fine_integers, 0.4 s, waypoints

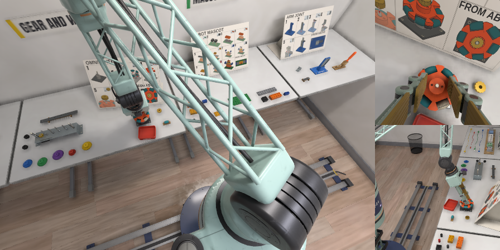R 678 272 81, 42 2 -91, 4 -100 0, 45. Camera 43 189 919, 47 -16 -87, -32 -95 0
67831,27191,8103,-30555,-676,-6721,4546

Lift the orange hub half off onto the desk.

67806,27189,8653,-30555,-681,-6719,2347
